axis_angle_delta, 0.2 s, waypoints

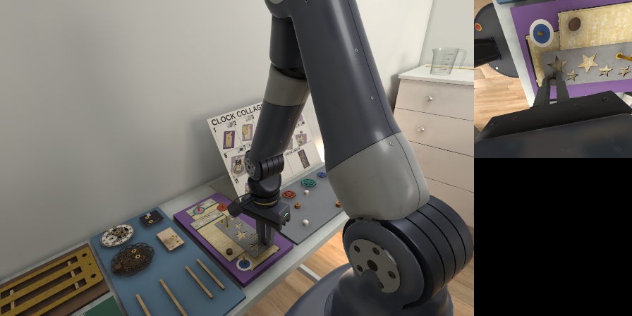R 358 -43 35, 0 0 -100, 98 19 0, 15. Base. Camera -15 310 537, 71 -54 -46, -63 -77 -7

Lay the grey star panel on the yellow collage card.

position: -0.1 -0.1 -0.1; rotation: 0.20 -0.98 -0.05 0.1; gripper: 0.0
base: 0.0 0.0 0.0
